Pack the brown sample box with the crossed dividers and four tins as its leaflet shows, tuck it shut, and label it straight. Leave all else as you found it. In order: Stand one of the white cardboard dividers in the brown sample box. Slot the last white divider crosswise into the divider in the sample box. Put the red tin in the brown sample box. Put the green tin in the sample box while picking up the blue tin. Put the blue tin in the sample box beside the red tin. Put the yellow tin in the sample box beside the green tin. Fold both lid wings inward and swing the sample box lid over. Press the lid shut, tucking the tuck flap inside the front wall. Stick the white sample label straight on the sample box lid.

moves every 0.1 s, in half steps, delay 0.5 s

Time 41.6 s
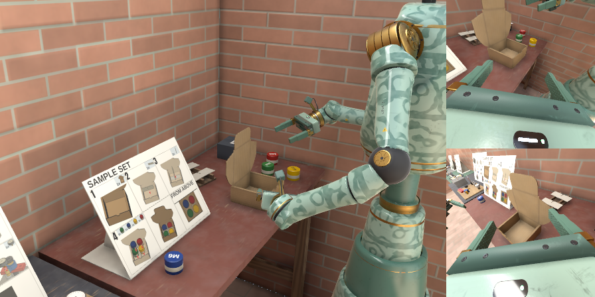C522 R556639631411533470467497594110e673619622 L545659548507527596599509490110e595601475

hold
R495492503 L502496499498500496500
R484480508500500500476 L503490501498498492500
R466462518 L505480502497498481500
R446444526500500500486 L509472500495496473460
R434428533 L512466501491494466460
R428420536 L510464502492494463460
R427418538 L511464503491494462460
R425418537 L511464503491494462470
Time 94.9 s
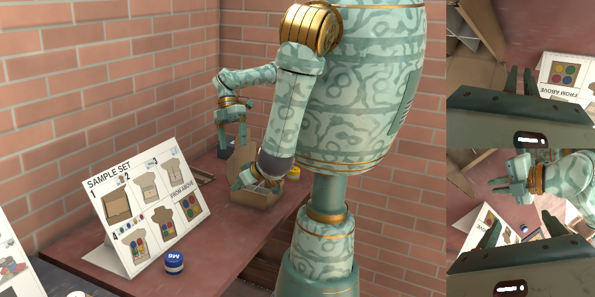C522 R510632578513589456568460439084e565576640 L512674587448571548432500427014e532606495

R573540593535478498500 L471504449467520509500e467490478
R567540595535478496500 L471502449467520508500e470490481
R562540599535478496500 L471502447467518508500e474490481
R557540603535476496500 L471502447466518506500e475492483
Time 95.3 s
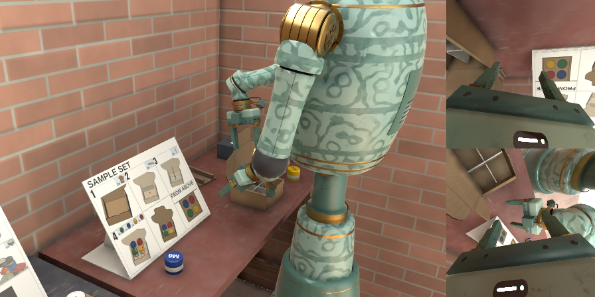C522 R524638590514596475574473439084e573575647 L508675579449575541424483437085e528605490

R551538603532476495500 L473502448466520506500e476492485
R547538604530476496500 L474502450466520506500e476492487
R542538608530476496500 L471502449466518506500e477490489
R537538610530474496500 L471502449465518504500
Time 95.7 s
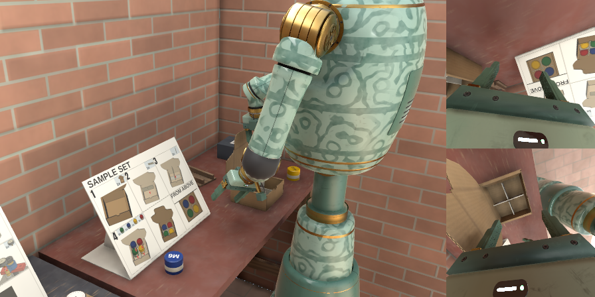C522 R539647609516599501583487445084e583573653 L502675568449580530418464455085e522603485

R531536612530472496500 L471500449463518504500
R525536612529472498500 L472500450465518502500
R520536612527474499500 L474500450465518502500
R516536613527472497500 L472500450465520502500
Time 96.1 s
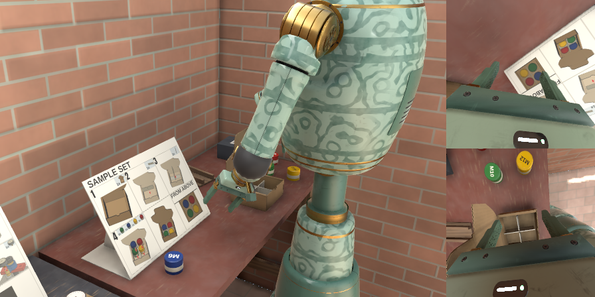C522 R549655631516595527591496458084e592572657 L496676557448584518415452478085e516601481

R512532612527472497500 L472500450465520502500
R506532612527472497500 L474500450464518500500
R502532609525472498500 L476500451466518499500
R500526596521476499500 L475498452466518499500e480490498
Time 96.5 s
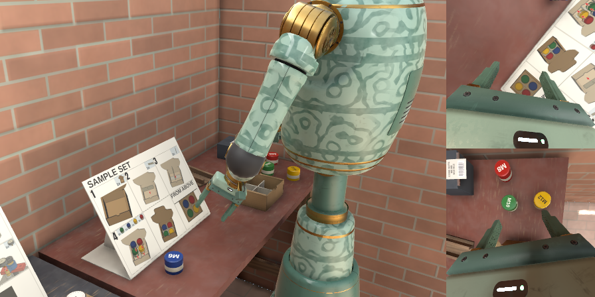C522 R556663654511587549597501476084e599571658 L490676546447585503415447502085e512599479

R499520575515480501500 L473498452465518497500
R496512544509488501500 L475498454465518497500
R497506520504494501500 L475500452465518497500
R498502505 L476500451465520497500
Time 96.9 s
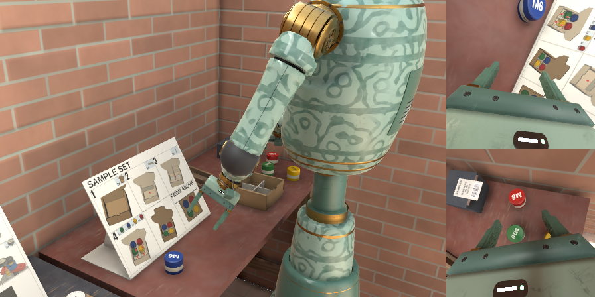C522 R558670675503577564600501494084e600573657 L485676537446584491417450525085e509597477

L477498453465520496500
L478498455466518495500
L477498457466518495500
L479498459468518494500
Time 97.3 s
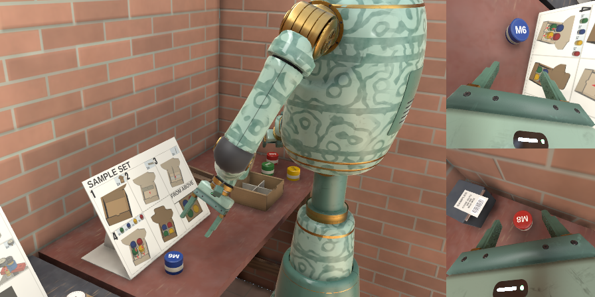C522 R558675694493567574599500510084e598575655 L479676526445580475422462550085e506595477

L480498462470516494500
L486498471477512495500
L491498482487508498500
L497500491494504500500
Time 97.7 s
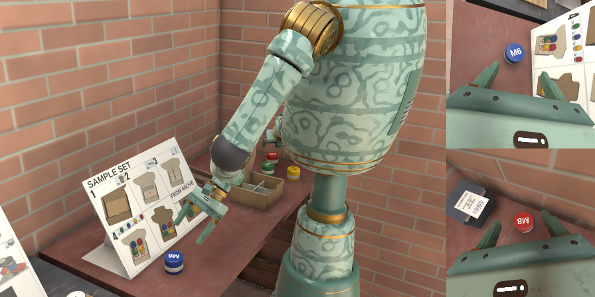C522 R558676695492567574599500511084e598576655 L474676517443575465429477566085e503594476

hold
hold
hold
R501506502500500500495
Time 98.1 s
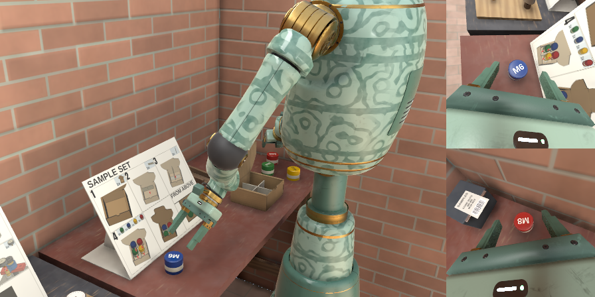C522 R558676695492567574599500511084e598576655 L469676508441568456438498579085e502593476

R501514504500500500489
R501528508
R500538513500500500497
R500544513
R500542513
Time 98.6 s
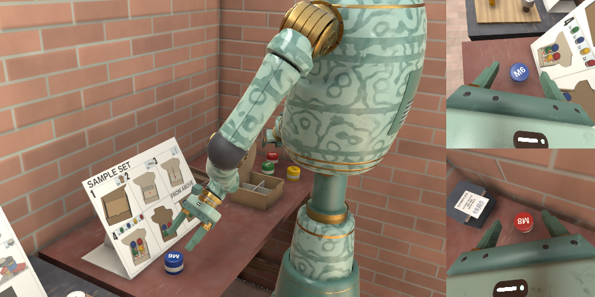C522 R558676695492567574599500511084e598576655 L469676507440566455440500580085e502593476

R499532509
R499520504
R501508502
hold
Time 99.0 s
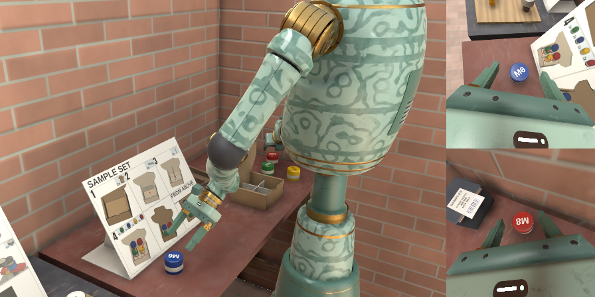C522 R558681697492567574599500511070e595580651 L469676507440566455440500580085e502593476

hold
R500500500500500500460
R500500500500500500460
R500500500500500500460
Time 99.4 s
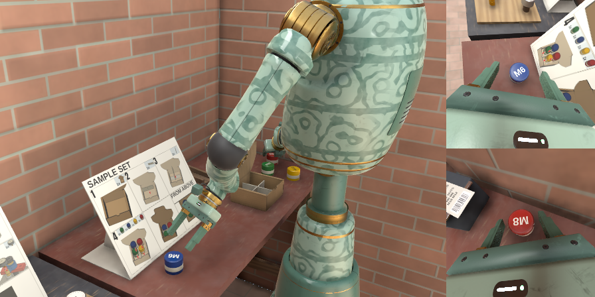C522 R558688699492567574599500511070e590586643 L469676507440566455440500580085e502593476

hold
hold
R501498497500500500460
R501498497500500500490
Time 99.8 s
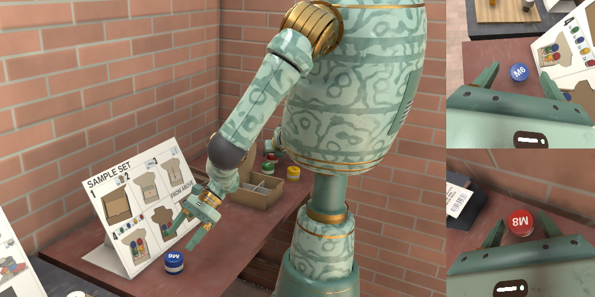C522 R558689699492567574599500511070e590587643 L469676507440566455439500580085e502593476

R500498500500500500490
R501498502500500500490
hold
hold
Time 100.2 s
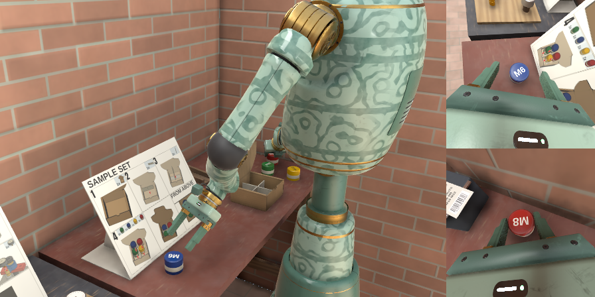C522 R558689699492567574599500511053e589587643 L469676507440566455439500580085e502593476

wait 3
R500496500
R500488500
R499476498e511474530
R495458487e520458546
R494442470501498502500e531452551
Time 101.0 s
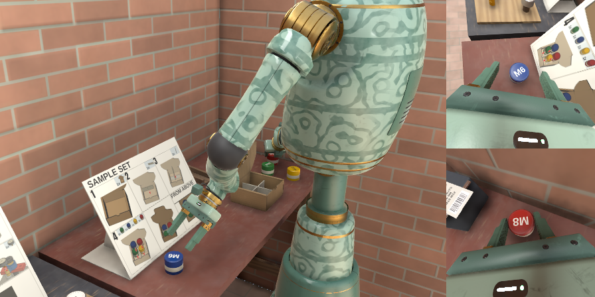C522 R558689699492567574599500511053e590586643 L469676507440566455440500580085e502593476

R488438443503496501500
R483446421503496501500
R479454404503494501500
R478462395504494501500
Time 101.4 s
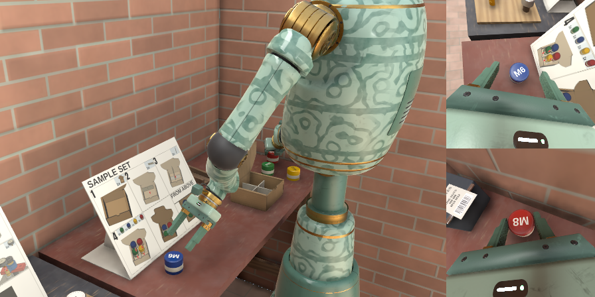C522 R558685699492567574599500511053e591584646 L469676507440566455440500580085e502593476

R477468392504494501500
R476472390503492501500e492520484
R473476388501492502500e486526477
R471482387500494500500e480536467
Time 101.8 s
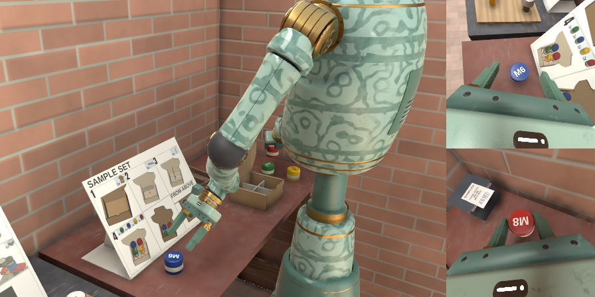C522 R556675688490567574599500513053e597575655 L469676507440566455439500580085e502593476

R465490387499494498500e474544456
R461494389499494498500e467546448
R458500392e462544441
R454504393498496501500
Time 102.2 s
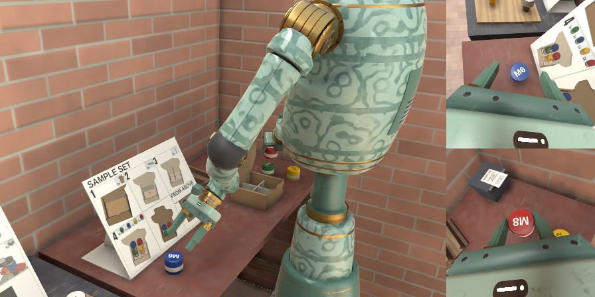C522 R551667666486565574598501518053e599577653 L469676507440566455439500580085e502593476

R458504411497496499500
R465504430
R478502457498498501500
R491500480
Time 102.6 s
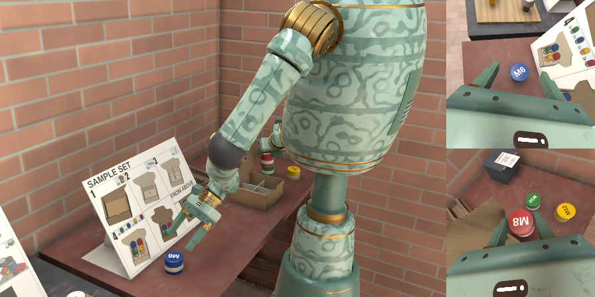C522 R543664640483566573597500523053e594585645 L469676507440566455439500580085e502593476

R498500494
R499500498
hold
hold
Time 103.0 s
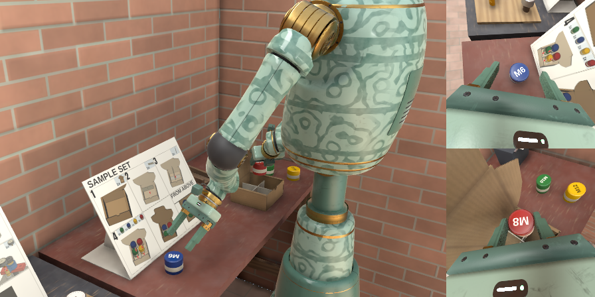C522 R535666623482567572597500525053e586593633 L469676507440566455439500580085e502593476

R493508511500496500500
R485518524500494500500
R483524529499492498500
R484524527499492498500
R491528516500494500500
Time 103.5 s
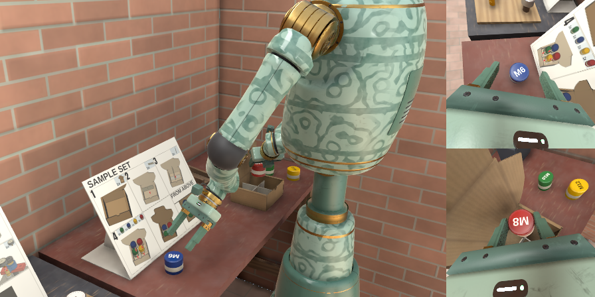C522 R535666621481567572597500525053e585594631 L469676507440566455440500580085e502593476

R496530506
R501532497
R502530495
R506528481500504500500
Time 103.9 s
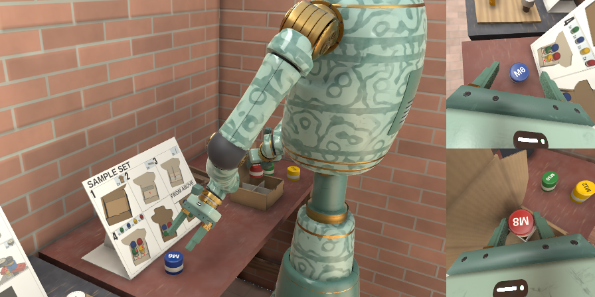C522 R533668624479567571596500528053e583592632 L469676507440566455440500580085e502593476

R510524469500506500500
R508518474498506501500
R503512490498506501500
R498512511
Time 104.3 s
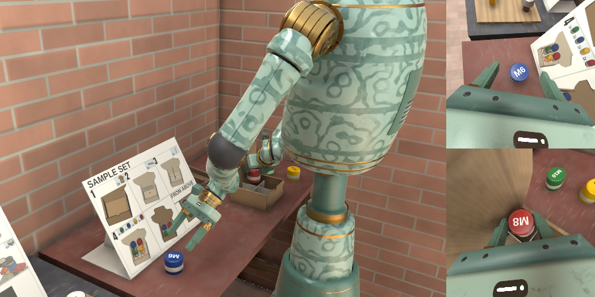C522 R531676627477567571595500531053e581593630 L469676507440566455440500580085e502593476

R495512523e485496501
R496516518
R498520507
R500520500
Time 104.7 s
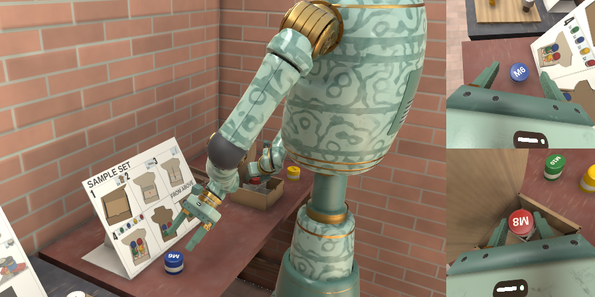C522 R532681623479567571596500528053e580596623 L469676507440566455439500580085e502593476

R501514497
hold
R500502500
hold
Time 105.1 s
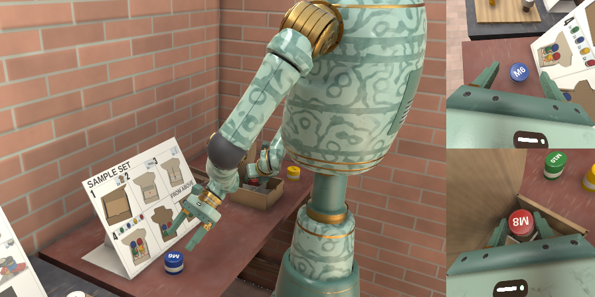C522 R531684626480567571596500526053e578595622 L469676507440566455440500580085e502593476

hold
R500502500500500500514
R500502500500500500504
hold
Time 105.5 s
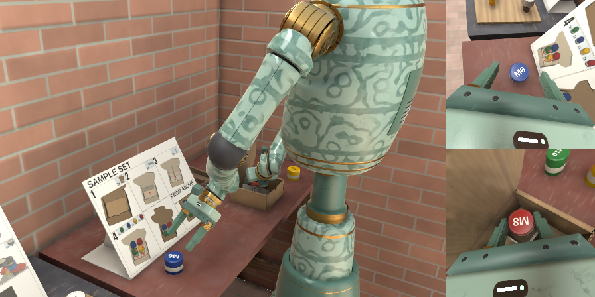C522 R531688626480567571596500526053e577596619 L469676507440566455440500580085e502593476

R500500500
R500496500
R500484500
R502470499
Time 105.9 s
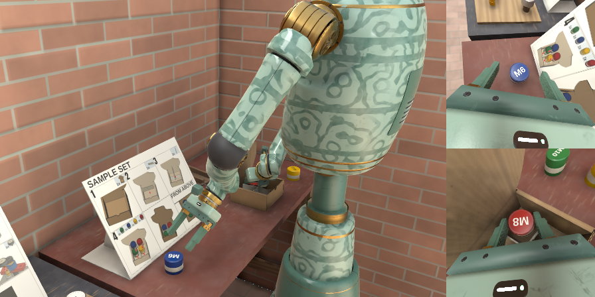C522 R531688626481567572596500526053e577596619 L469676507440566455440500580085e502593476

R503446501500502500500
R505432502
R517446511494498496500
R533468522487496492504e529472564
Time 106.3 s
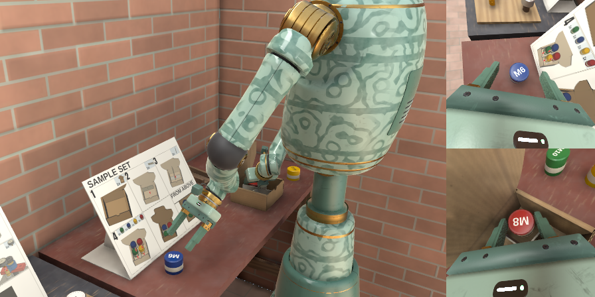C522 R531688626481567572596500526057e577596619 L469676507440566455440500580085e502593476

R548482534481496490500e534462573
R554484540476496487524
R559486547469496485500
R562490555465496485500 L500498500
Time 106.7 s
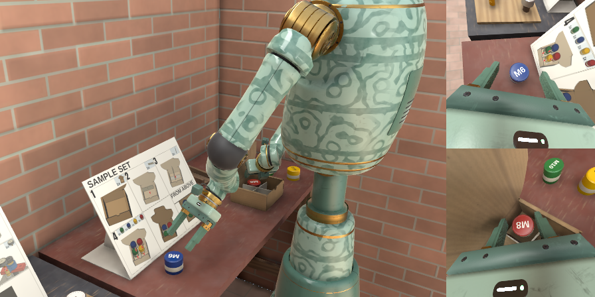C522 R532678626481568571597500526057e580594627 L469676507440566455439500580085e502593476

R555496566463498485500
R543502574463500485500
R527510584462504488500
R512516593463506492500
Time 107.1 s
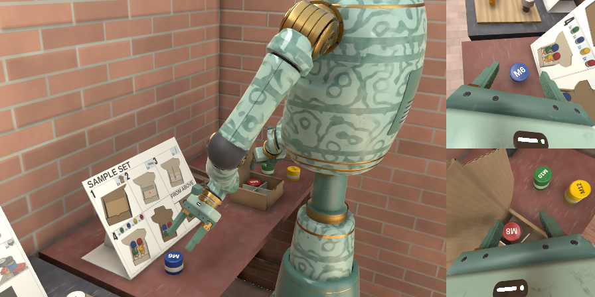C522 R540672632484577561596497529085e588587642 L469676507440566455440500580085e502593476

R496516597470506498500
R486514588475506500500
R485510567482506502500
R487504543491504503500
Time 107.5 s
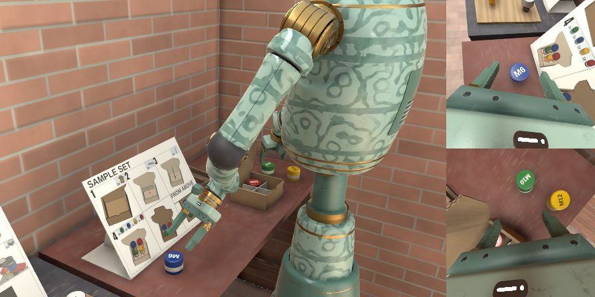C522 R550671643491590543595494532085e598573657 L469676507440566455440500580085e502593476

R495500521
hold
R500500500500500500500
hold
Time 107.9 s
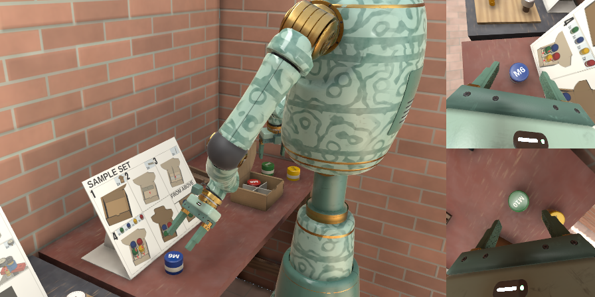C522 R552675664497598518596497529085e599566661 L469676507440566455440500580085e502593476

hold
hold
hold
R504500499
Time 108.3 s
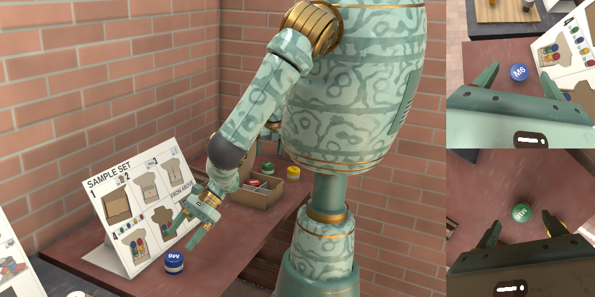C522 R550676670496599514596500527085e598566661 L469676507440566455440500580085e502593476

hold
hold
hold
R500506500500500500494 L497506499500500500494
R500516500500500500488 L494516496500500500488
